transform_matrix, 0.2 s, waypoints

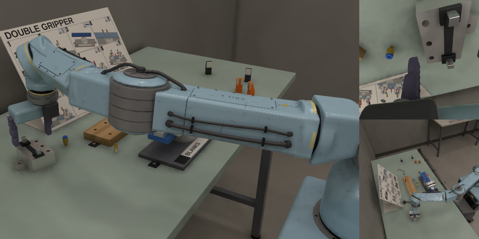R 783 40 74, 13 -4 -99, 31 95 0, 71. Base. Camera 94 651 549, 41 -79 -45, -88 -47 2
matrix: -0.943 0.306 0.128 0.783 0.303 0.952 -0.042 0.040 -0.134 -0.001 -0.991 0.074; gripper: 0.071
base: 0.000 0.000 0.000

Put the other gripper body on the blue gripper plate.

matrix: -0.943 0.306 0.128 0.781 0.303 0.952 -0.041 0.041 -0.135 0.000 -0.991 0.066
